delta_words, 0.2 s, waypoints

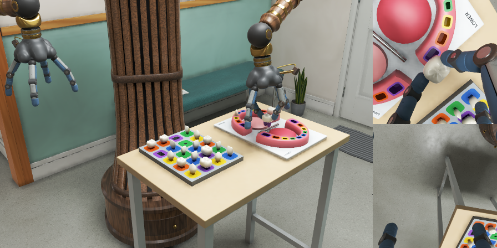R -504 457 1247, 0 100 0, 99 0 13, 195, tips 0 -110 179, 109 0 179, 0 109 179, -109 0 179. L 282 570 1253, 15 98 -15, 67 -21 -71, 31, tips 0 25 178, 116 0 177, 0 -26 179, -116 0 177. Base. Camera 689, -1 43 90, 100 2 0

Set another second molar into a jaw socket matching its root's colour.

R right 0 L down 10 tipnear 1 ccw 1 tipleft 3 close 14t500491495i501500499m500515493r500500500 B500500500
